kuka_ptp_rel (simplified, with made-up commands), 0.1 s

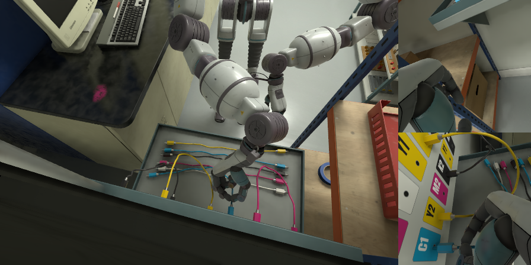R joints 61 2 -50 59 2 -86 162, 912 6 907, 71 22 -67, -16 -87 -46, 0, tips 25 46 135, 28 63 136, 9 56 78. L joints 28 44 -67 115 -4 -85 99, 456 173 703, 0 0 -100, -88 -48 0, 17, tips 24 -32 133, 26 -84 135, 9 -55 93. Torso joints 555. Base. Camera 1015 -30 1539, -45 -14 -88, -15 99 -7

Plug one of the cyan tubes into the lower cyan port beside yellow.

R: PTP_REL {A1 0.11, A2 -0.13, A3 0.03, A4 -0.44, A5 0.00, A6 0.25, A7 -0.05}
R: GRIP(0.1)
L: GRIP(17.1)
